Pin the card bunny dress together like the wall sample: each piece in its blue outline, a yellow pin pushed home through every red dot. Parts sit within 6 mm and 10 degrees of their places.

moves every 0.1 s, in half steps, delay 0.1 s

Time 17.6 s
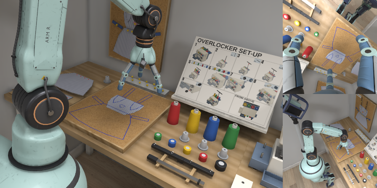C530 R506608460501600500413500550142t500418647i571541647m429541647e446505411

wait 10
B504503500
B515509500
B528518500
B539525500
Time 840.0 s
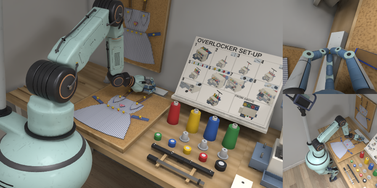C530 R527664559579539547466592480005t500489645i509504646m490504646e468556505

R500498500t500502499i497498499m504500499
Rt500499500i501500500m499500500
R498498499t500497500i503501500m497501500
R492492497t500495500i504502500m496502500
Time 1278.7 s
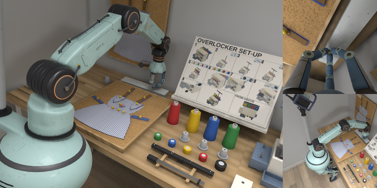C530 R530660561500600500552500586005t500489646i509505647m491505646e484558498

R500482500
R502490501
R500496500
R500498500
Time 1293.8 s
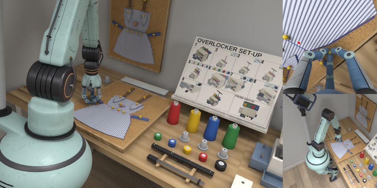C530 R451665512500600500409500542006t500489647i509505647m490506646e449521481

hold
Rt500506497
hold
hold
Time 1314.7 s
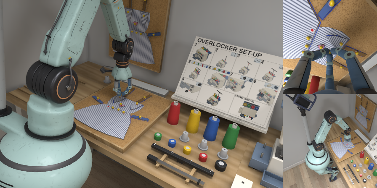C530 R481654516502600506552494585005t500489646i509505646m491504646e459517471

R442500445
R459500461
R479500481
R492502494
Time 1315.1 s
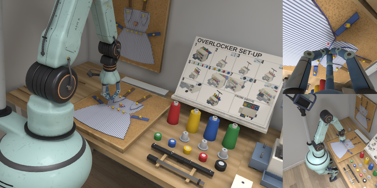C530 R472654507502600507552493585005t500489646i509505646m491504646e454514466

hold
hold
hold
R502508501
R502516501
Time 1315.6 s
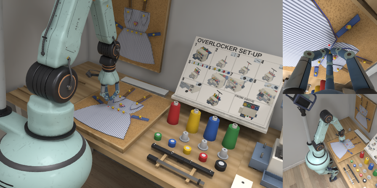C530 R472654507502600507552493585005t500489646i509505646m491504646e455514467

R500518500499500502500
R500514500
R500508500
R500506500
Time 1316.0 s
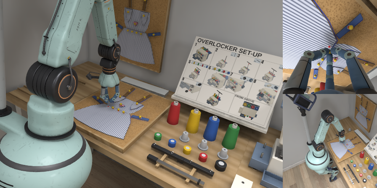C530 R472658507501600506552494585005t500489646i509505646m491504646e456516470

hold
hold
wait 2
R500502500
hold
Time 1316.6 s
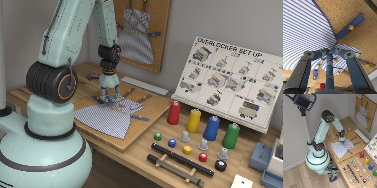C530 R472658507501600506552494585005t500489646i509505646m491504646e456516471

hold
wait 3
Rt500512494i484490489m516491490
Rt500520487i474485478m526485479
Rt500525483i468482471m531482472
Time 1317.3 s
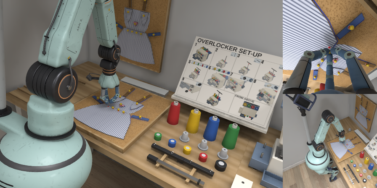C530 R472659507501600506552494585000t500492645i507503645m493503645e456516471

Ri471484474m529484473
R500502500
hold
Ri474485476m527486475
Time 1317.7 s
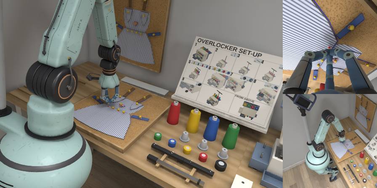C530 R472659507501600506552494585000t500494644i505503644m495502644e456517471

Rt500503499i494497497m507497497
Rt500507496i488493493m513494492
R500498500t500503498i493496496m508496495
R500496500t500496500i502501499m498502499
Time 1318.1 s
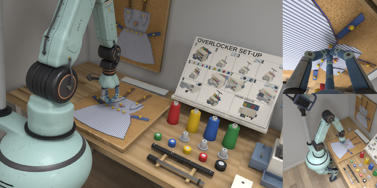C530 R472659507501600506552494585000t500492645i506503645m494502645e456517471

Rt500491502i509505502m491506502
Rt500491502i509506502m491507502
hold
hold
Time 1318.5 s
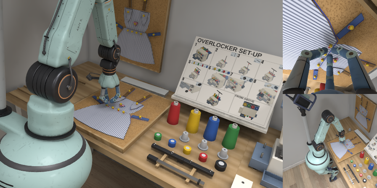C530 R472658507501600506552494585017t500483646i514508646m486508646e456516470

hold
Ri501500500
R500496500t500501500i500499500m501499500
R497482500500506500500
R496470502502514501500
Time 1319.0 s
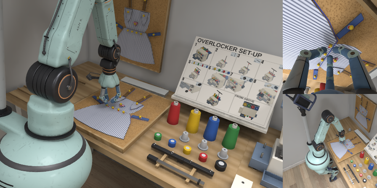C530 R472656507501600506554494584018t500483647i515508646m485509647e455515469

R496478502500534503500
R498492503498556503500
R498500503496564505500
R496504502498564503500
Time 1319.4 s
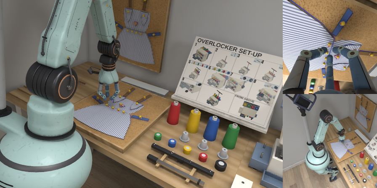C530 R471654508501600505580496560018t500483647i515508646m486508647e454514467

R497506500498564503500
R497506500498564503500
R498506503498566503500
R498506503499566502500
